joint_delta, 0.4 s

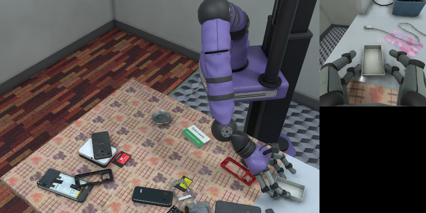R joints -56 53 21 99 69 41 -48, 50 593 32, -69 44 -57, 54 84 0, 74, tips 18 -45 147, 18 45 147, -18 35 146, -18 -35 146. Torso joints 439. Camera 504 1180 926, -10 -74 -67, -99 13 0

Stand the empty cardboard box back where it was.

R500477498506491507520501t500501500i500500500m500510501r500490501
